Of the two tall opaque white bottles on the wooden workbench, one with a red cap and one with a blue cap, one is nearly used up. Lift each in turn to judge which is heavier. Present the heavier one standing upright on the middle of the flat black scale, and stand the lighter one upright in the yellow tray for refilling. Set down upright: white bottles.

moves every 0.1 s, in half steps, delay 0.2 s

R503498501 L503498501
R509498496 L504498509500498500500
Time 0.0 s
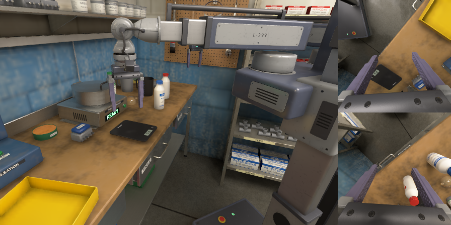C525 R546568585500600500410500456080e563506567 L468569400500600500410500456080e493506403

R521498488 L507498523500494500500
R544498475 L510498550501488502500
R568498459 L517498577501480502500
R587498447 L522496601503476501500
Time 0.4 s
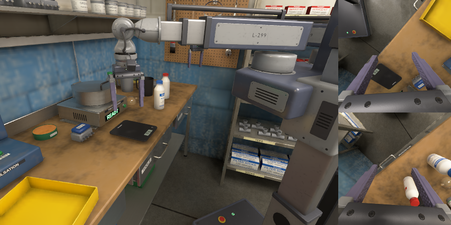C525 R548568584500600500410500457080e564506566 L468569403500600500411500454080e493506405

R597498439 L523496611503476501500
R600498438 L523498615505478502500
R602498437 L524498617506478504500
R600498438 L524496617508480505500
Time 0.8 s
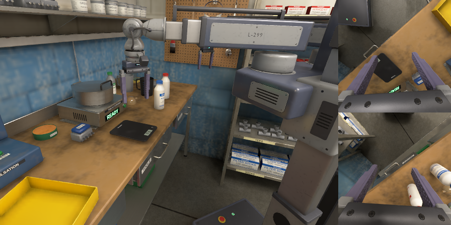C525 R563568575500600500410500456080e579506556 L472569420499600501419500442080e497506419

R600498438 L524496617509484507500
R597498439 L524496617509488507500
R594498443 L522496620509492507500
R575498454 L522496618509494507500
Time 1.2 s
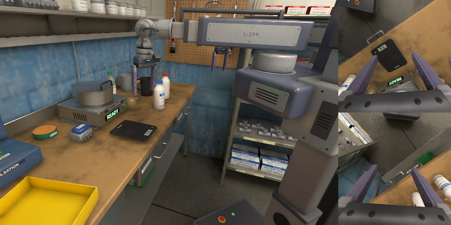C525 R585568560500600500410500456080e598506542 L477568447495600505428500431080e504506436

R552498467 L522494618510496509500
R526498484 L521494616510500509500
R510498494 L519492617511502511500
L518492619511504511500
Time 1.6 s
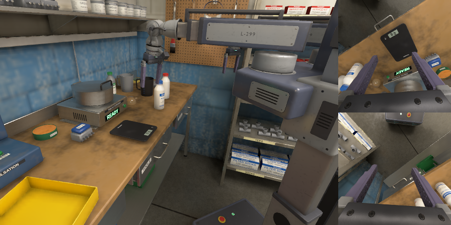C525 R599568551500600500410500456080e613506531 L481568471488599510431500428080e510506452

L520490619512504510500
R501498502 L520490619512506508500
L522490618512508508500
L520490619510510509500
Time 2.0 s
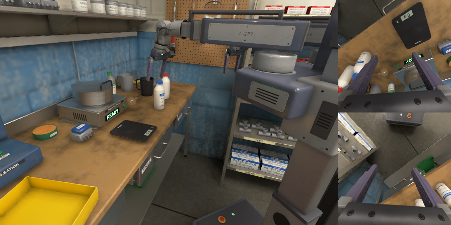C525 R600568551500600500410500456080e614506530 L485566495482597518429499429080e516506467

L520488619512510508500
L520488619512510508500
L521488616509510507500
L522490618509510507500
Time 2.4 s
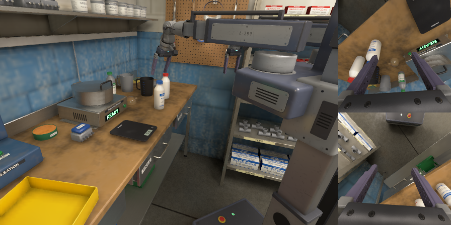C525 R600568551500600500410500456080e614506531 L489565519477594526425500434080e520506483

L522490618508512505500
L522490618508512503500
L522492618506512504500
L521494616505512502500
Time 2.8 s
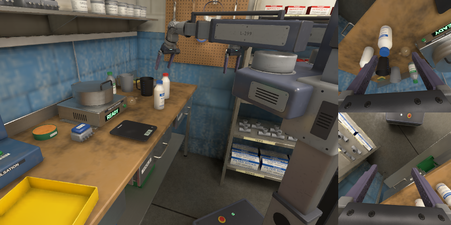C525 R600568551500600500410500456080e614506531 L493563543475591533420500440080e523506500

L521494616503512501500
L523496615503512501500
L523498615503512501500
L523498615502512499500
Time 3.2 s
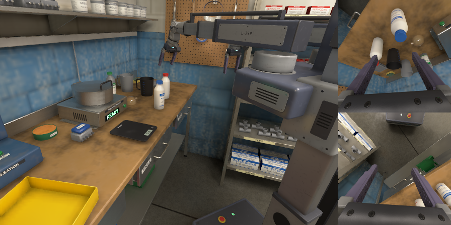C525 R600568551500600500410500456080e614506531 L496562564476590536416500446080e525506520

L523498615500512500500
L521498612500512500500
L521498605500512500500
L517498583502510499500
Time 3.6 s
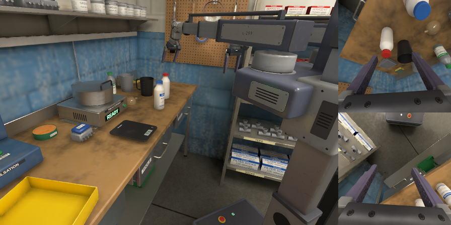C525 R600568551500600500410500456080e614506531 L502562591480590538411500454080e526506541

L511498558
L507496529
L504498511501502502500
hold
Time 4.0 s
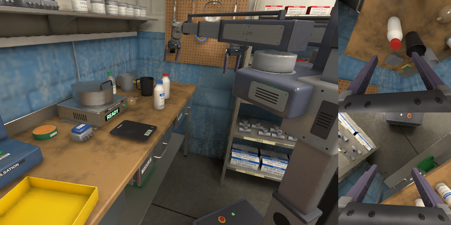C525 R600568552500600500410500456080e614506531 L504562605482590540409500459080e526506558

hold
L499498498502500499500
hold
hold
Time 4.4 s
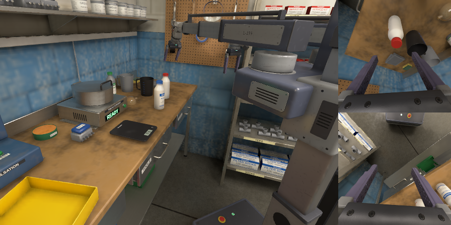C525 R600568551500600500410500457080e614506531 L505562607482590540409499460080e526506559

R501500497
hold
hold
hold
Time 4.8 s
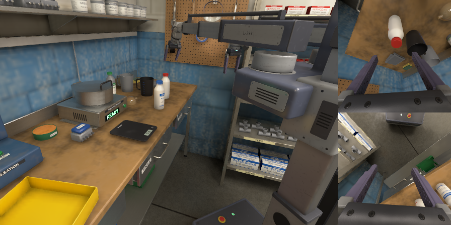C525 R600569551500600500410500457080e614506531 L505562607482590540409500460080e526506559

hold
R502504499 L502504499
R502514499e500516500 L502514499e501516502
R500526500e500528500 L502526499e501528502
R499538498e500538500 L499538498e499538503
R499548498e500546500 L499548498e497546503
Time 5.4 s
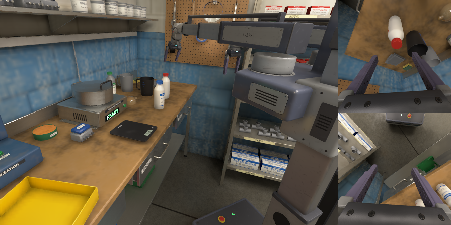C525 R600571551500600500410500456080e614507531 L505564607482590540409500459080e526507559

R501558497e502548499 L499558498e497548508
R502560499e500548500 L502560499e497548510
R500560500e501548502 L502558499e498548507
R500558500e501548502 L502554499e499548503
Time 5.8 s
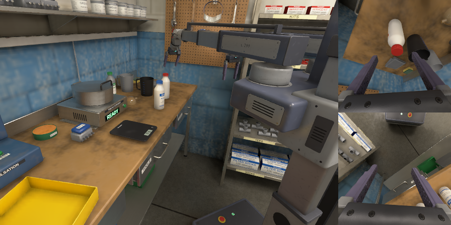C525 R600580551500600500410500456080e614516530 L504574607483590539409500459080e526516559

R500558500e500548500 L500554500e500548500
R501560497e502548499 L500556500e499548503
R501560497e502548499 L500556500e499548503
R502558499e502548499 L501554497e500548500
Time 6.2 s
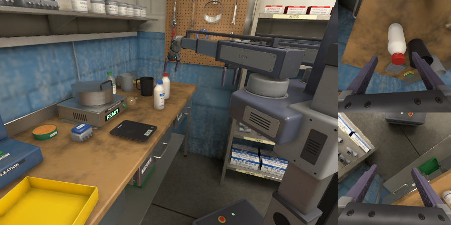C525 R600590551500600500410500456080e614526531 L505584607483591539409500459080e526526560

R500560500e501548502 L501556497e500548500
R500558500e500546500 L501554497e500546500
R499558498e500546500 L500554500e499546503
R501560497e500546500 L500556500e499546503
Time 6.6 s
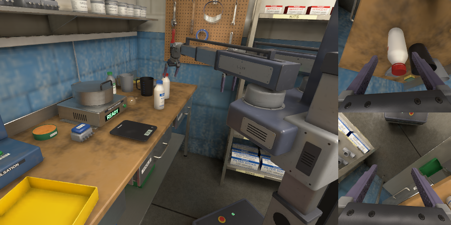C525 R600600551500600500410500456080e614536531 L505594607483591539409500459080e526536560

R502558499e502546499 L500554500e499546503
R500558500e501546502 L502554499e501546502
R500556500e501548502 L502552499e500548500
R499550498e500548500 L500546500e501548497
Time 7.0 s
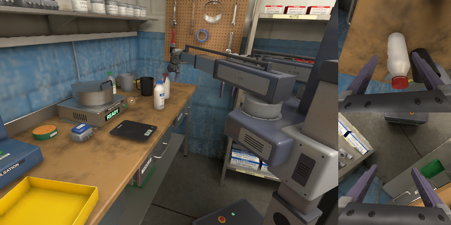C525 R600609551500600500410500456080e614546530 L505603607483591539409500459080e526546560

R501540497e502542499 L499536498e502542495
R502522499e502524499 L501520497e500524496
R502506499 L501506497
hold
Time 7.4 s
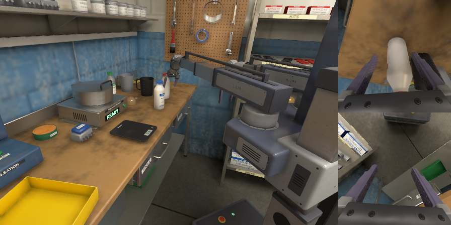C525 R600619551500600500410500456080e614556530 L505613607482590540409500459080e526556559

hold
L496498506
L489498517
L477498530
L469498542
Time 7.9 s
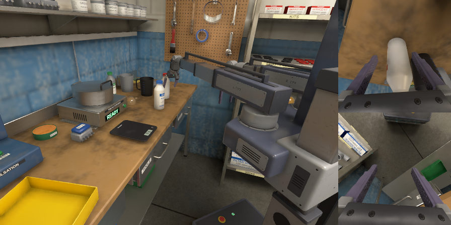C525 R600619551500600500410500456080e614557530 L504613608482590540409500459080e526557559

L468498551
L473498553
L482498541
L489498528
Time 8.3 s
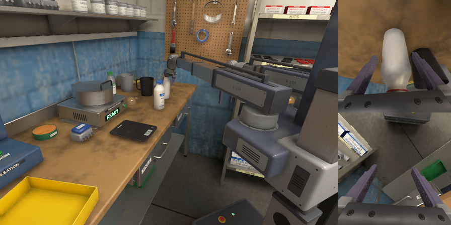C525 R600619551500600500410500456080e614557530 L498613617482590540409500459080e521557567

L496496512500500500500
hold
L500496500500500500484
hold
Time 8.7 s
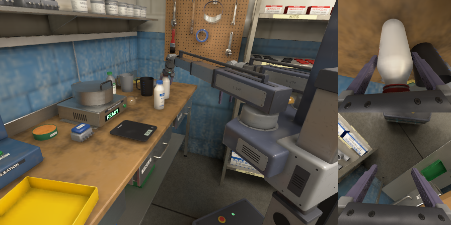C525 R600619551500600500410500456080e614557530 L496613622482590540409500459080e518557574

hold
L501498497
hold
hold
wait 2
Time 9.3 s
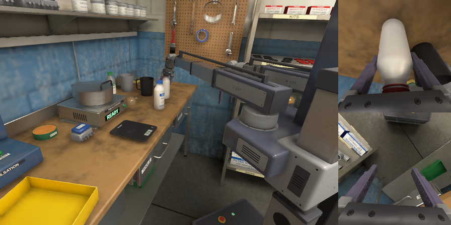C525 R600619551500600500410500456080e614557530 L496613622482590540409500459072e518557574

L500498500500500500490
hold
hold
hold
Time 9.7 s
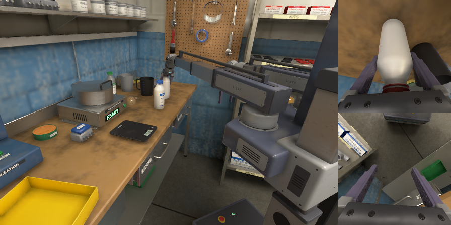C525 R600619551500600500410500456080e614557530 L496613622482590540409500459071e518557574

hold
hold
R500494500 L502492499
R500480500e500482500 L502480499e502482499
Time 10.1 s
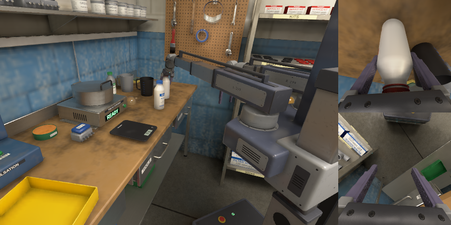C525 R600619551500600500410500456080e614557530 L496613622482590540409500459071e518557574

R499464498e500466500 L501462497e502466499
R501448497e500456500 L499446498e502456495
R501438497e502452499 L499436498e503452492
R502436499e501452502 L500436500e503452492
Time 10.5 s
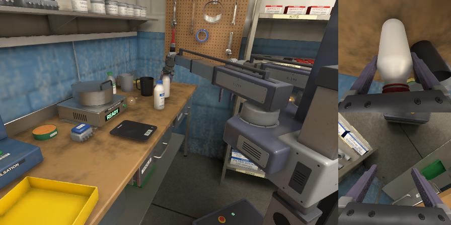C525 R600615551500600500410500456080e614553531 L496609622482590540409500459072e518553574

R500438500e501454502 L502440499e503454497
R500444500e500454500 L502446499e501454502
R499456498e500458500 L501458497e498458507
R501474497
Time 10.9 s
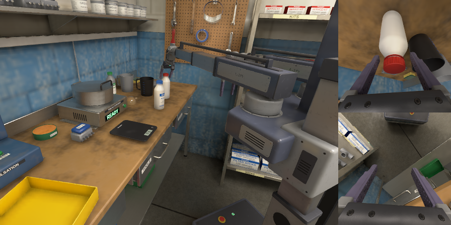C525 R600605551500600500410500456080e614543531 L496598622482589541409500459072e518543573

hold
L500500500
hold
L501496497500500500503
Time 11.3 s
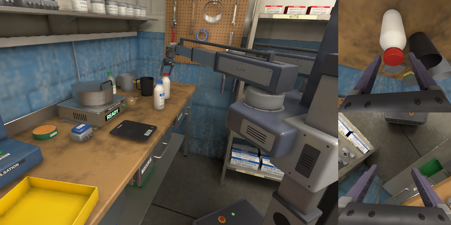C525 R600601551500600500410500456080e614538530 L496594622482590540409500459061e518538574

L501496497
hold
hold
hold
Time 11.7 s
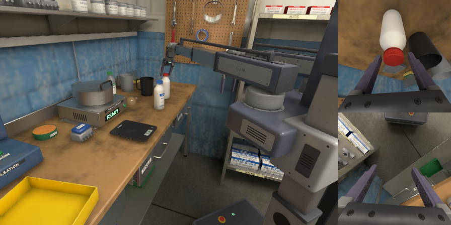C525 R600601551500600500410500456080e614538530 L496594622482590540409500459061e518538574

L502498499500500500516
L504498499
hold
hold
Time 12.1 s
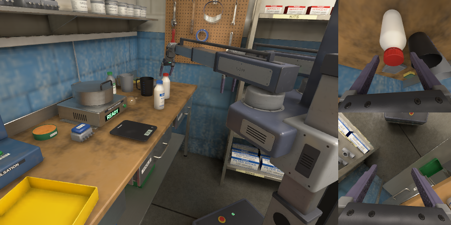C525 R600601551500600500410500456080e614538530 L496594622482590540409500459073e518538574

hold
R499502498 L502502499
R501514497e500516500 L502514499e500516500
R502532499e500532500 L502532499e500532500
R502548499e500544500 L500548500e499544503
R500558500e500548500 L500556500e497548508
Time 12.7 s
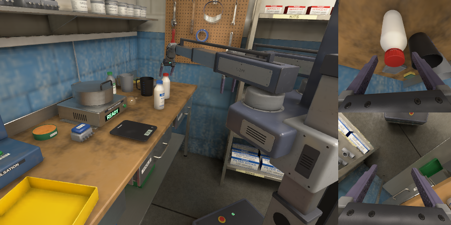C525 R600601551500600500410500456080e614539530 L496595622482590540409500459080e518539574

R500558500e500548500 L500556500e497548508
R500558500e500546500 L501556497e498546505
R501554497e500548500 L501550497e500548500
R501542497e500544500 L500538500e503544492
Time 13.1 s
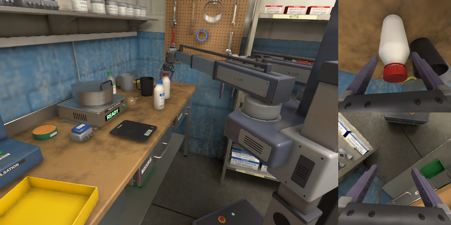C525 R600611551500600500410500456080e614549530 L496605622483590539409500459080e518549575

L500518500
hold
hold
hold
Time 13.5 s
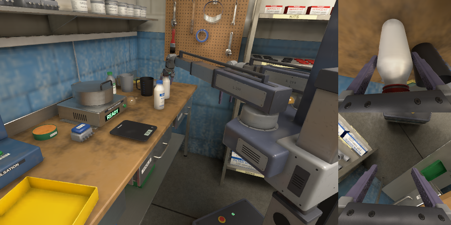C525 R600619551500600500410500457080e614557530 L496613622482590540409500459080e518557574

R500498500
L502498499500500500484
hold
hold
hold
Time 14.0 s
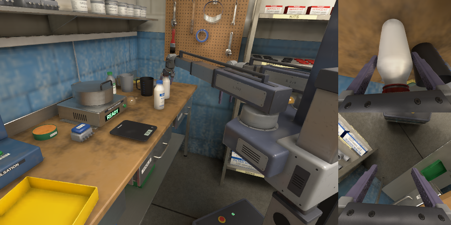C525 R600619551500600500410500456080e614557530 L496613622482590540409500459080e518557574

hold
hold
L499498498500500500491
hold
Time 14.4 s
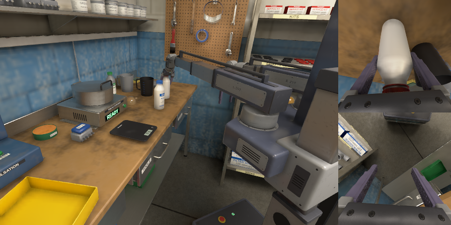C525 R600619551500600500410500456080e614557530 L496613622482590540409500459071e518557574

hold
hold
hold
R502492499 L502492499
